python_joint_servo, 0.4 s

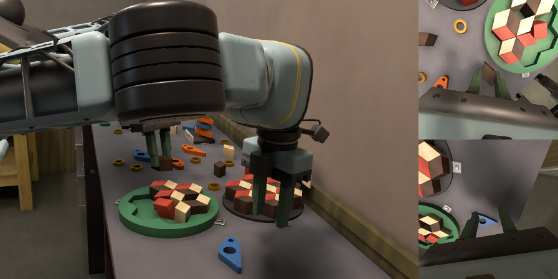R joints 143 42 -117 96 -75 77 26, 548 -253 80, 0 0 -100, 37 -93 0, 43. L joints 134 32 -103 123 90 -68 30, 425 66 68, 11 -18 -98, -87 -49 -1, 26. Torso joints 353. Base. Camera 245 -817 401, 30 91 -30, 95 -30 5
right.servo_j([2.494, 0.737, -2.051, 1.668, -1.304, 1.338, 0.453])
right.gripper.move(0.043)
left.servo_j([2.346, 0.560, -1.802, 2.138, 1.575, -1.195, 0.521])
left.gripper.move(0.026)
torso.move(0.353)
base.move(0.000, 0.000, 0.000)

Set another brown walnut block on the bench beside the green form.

right.servo_j([2.493, 0.737, -2.051, 1.668, -1.305, 1.337, 0.453])
left.servo_j([2.283, 0.620, -1.865, 2.157, 1.478, -1.151, 0.496])
left.gripper.move(0.022)
torso.move(0.354)
